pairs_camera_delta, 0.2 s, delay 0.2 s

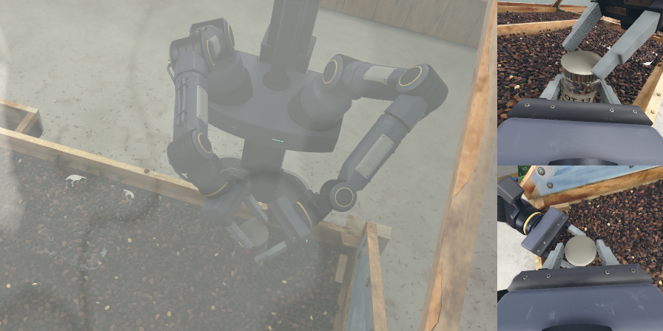R 11 135 1181, 56 73 39, -44 66 -61, 63. L 6 171 1225, -87 47 -16, -48 -72 50, 68. Camera 1113, 12 -63 -77

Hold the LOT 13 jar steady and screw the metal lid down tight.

R: position x=-1 y=+1 z=+2 rotation rx=+0.0 ry=+0.0 rz=+0.0 grip=-12 | L: position x=+0 y=+0 z=+0 grip=-11
